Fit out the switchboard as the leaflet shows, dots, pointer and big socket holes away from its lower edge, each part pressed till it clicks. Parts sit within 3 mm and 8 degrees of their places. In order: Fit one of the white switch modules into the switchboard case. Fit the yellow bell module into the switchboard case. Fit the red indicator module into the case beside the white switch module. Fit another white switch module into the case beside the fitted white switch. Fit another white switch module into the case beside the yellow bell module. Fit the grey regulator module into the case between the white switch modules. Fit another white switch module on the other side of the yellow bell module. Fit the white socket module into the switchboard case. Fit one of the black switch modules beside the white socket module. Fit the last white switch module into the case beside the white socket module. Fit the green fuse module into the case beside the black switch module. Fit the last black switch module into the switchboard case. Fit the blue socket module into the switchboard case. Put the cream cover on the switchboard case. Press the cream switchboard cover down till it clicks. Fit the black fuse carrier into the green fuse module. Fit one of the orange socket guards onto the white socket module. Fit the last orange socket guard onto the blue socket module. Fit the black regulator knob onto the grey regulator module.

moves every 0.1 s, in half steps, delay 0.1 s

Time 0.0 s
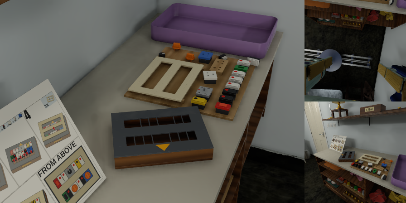C534 R685608477500600500540500592176e694439396

hold
R489498502
R473494503
R444492508
R417494513
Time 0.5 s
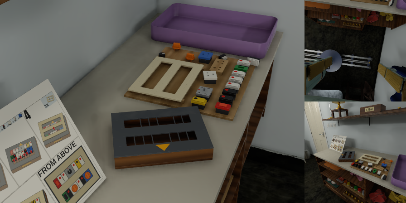C534 R682608478500600500540500592176e693439396

R392498517
R377502517
R370504519
R367508520
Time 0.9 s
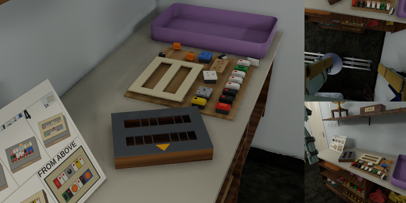C534 R659607481502600500540499591176e684441398

R367508520
R368510519
R368512519
R368512519
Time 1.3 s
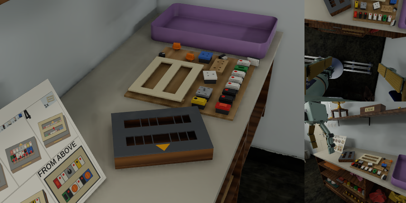C534 R632609485503600500540499591176e670446404

R367514520
R369514521
R370516519
R368518519
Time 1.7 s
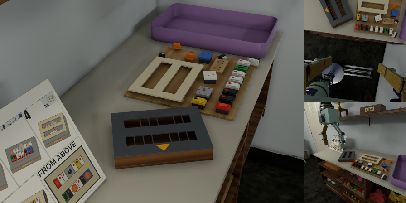C534 R605611489502600499540500591176e655453411

R368520519
R369522521
R370522519
R369524521
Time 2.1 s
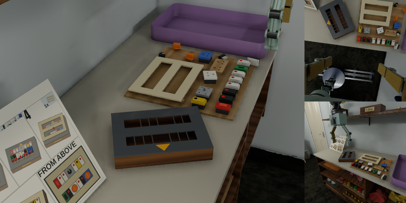C534 R578615493502600499540500591176e639463416

R371528522
R371530522
R372534520
R372538518
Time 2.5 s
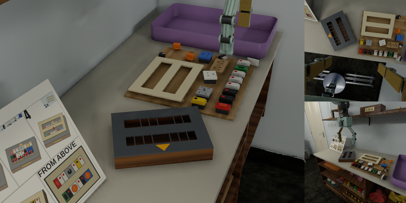C534 R551620497502600499540500591176e622476422

R378546520
R385552518
R407556518
R435554511
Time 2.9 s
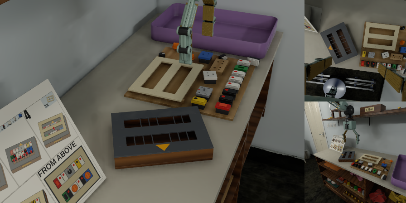C534 R527630500502600499540500591176e605494427

R463544508
R483530505
R496518505
R501510503
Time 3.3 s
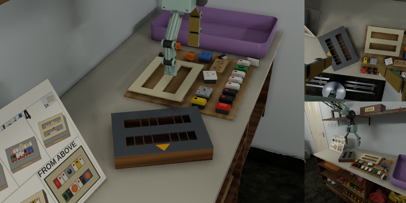C534 R520638501501600499540500592176e598505429

hold
R500502500
hold
hold
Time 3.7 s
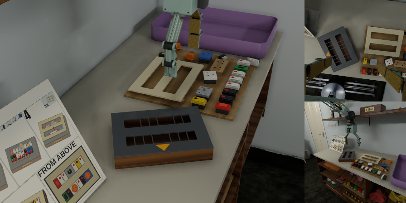C534 R520639502500600500540500592176e599504430

hold
B500497500
B500489500
B500477500
B500465500
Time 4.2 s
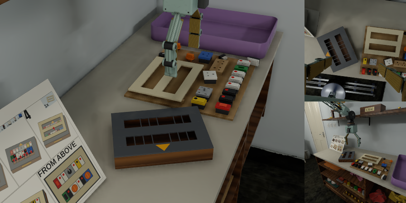C534 R520639503500600500540500592176e599504431

B500455499
B500447499
B500441500
B500437500
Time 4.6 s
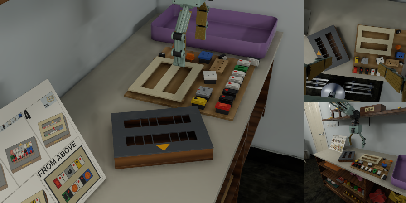C534 R528639519500600500540500592176e606504447

B500435500
B500435499
B500438499
B500443500
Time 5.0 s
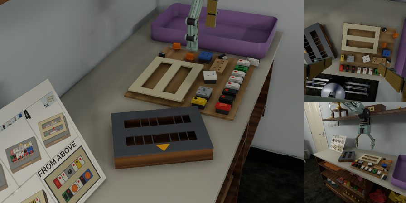C534 R539639544500600500540500591176e617504471

B501450500
B501459500
B500469500
B499480500
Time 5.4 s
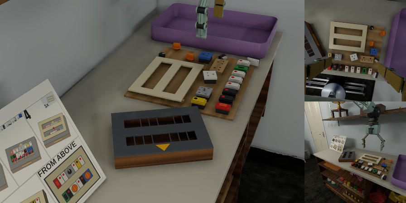C534 R547639564500600500540501591176e626504491

B500491500
hold
hold
hold
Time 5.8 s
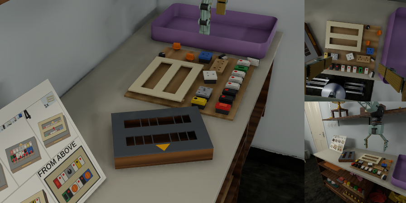C534 R549639568500600500540501591176e628504496

hold
hold
hold
E502500
E519499
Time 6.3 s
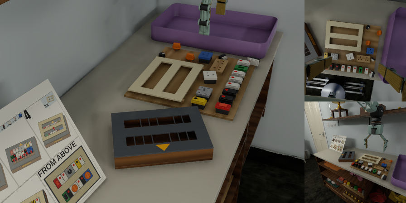C534 R549639568500600500540500591176e628504496

E548497
E581495
E604493
E609493
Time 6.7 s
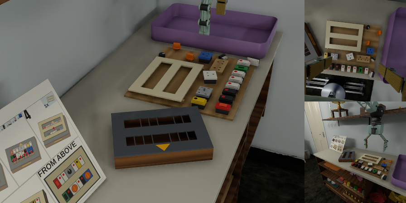C534 R549639568500600500540500591176e628504496

E593494
E561496
hold
hold
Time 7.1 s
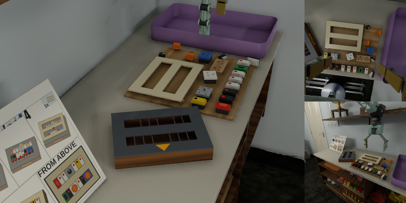C534 R549639568500600500540500591176e628504496

hold
hold
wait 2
R508496504500508500460
R518492507500520500460
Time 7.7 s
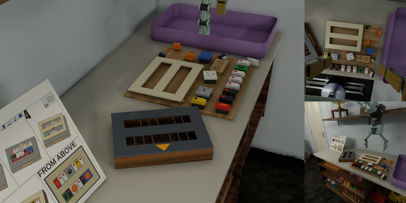C534 R549639568500600500540500591176e628504496

R533494511500536500460
R542502514500550500500
R550512518500562500460
R551516519500568500460
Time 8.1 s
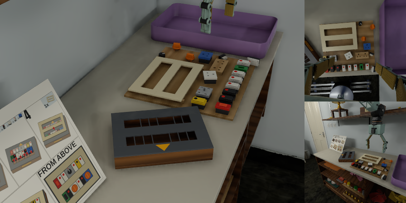C534 R555638570500600500561500579153e631501497

R554520520500570500460
R554526520500570500460
R553534518499570498460
R553540518499570498463
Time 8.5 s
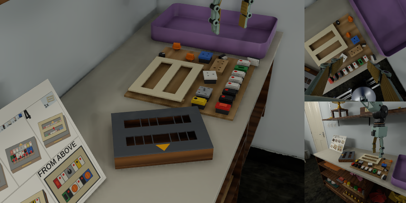C534 R566642574499600500592501539095e637498500

R553548521499570498500
R553558518500568500500
R547576517502564499500
R542588514502554499500
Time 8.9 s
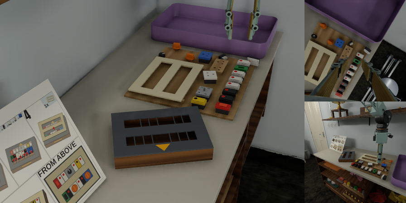C534 R577652578499600500599500489058e641500505

R527582510502536499500
R514564505502516499500
R503540500502504499500
R500524500
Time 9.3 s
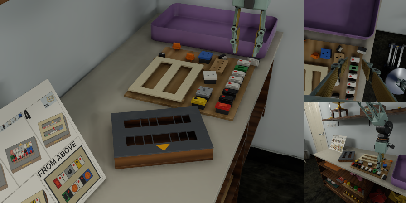C534 R583668580500600500592500462058e641508511

R500512500
R500504500501500502500
R500504500
hold
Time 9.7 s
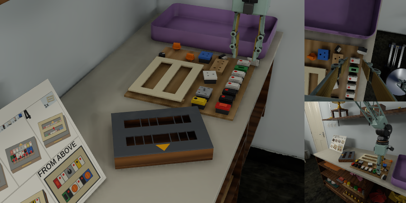C534 R583672580500600500592500462058e640510512

hold
hold
R500510500
R498520501
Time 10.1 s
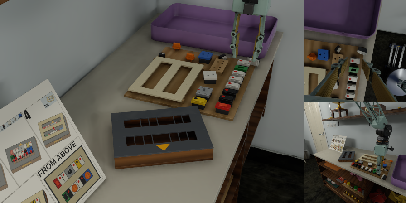C534 R583672580500600500592500462058e640510512

R498528501
R498524501
R500516500
hold
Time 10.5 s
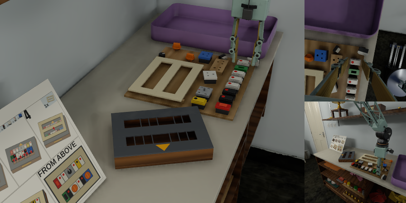C534 R583677581500600500592500462058e639513513

hold
hold
R500500500500500500478
hold
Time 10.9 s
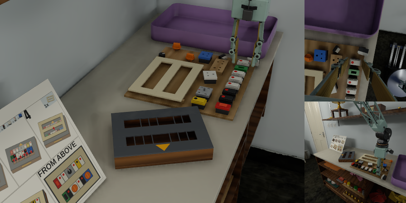C534 R583678580500600500592500462058e638513513

hold
hold
hold
hold
R499482498
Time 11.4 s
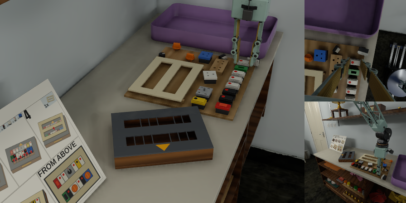C534 R583678580500600500592500462044e638513513

R496462495500498500500
R485438476500490500500
R473430453497480500500
R457432422499464498500
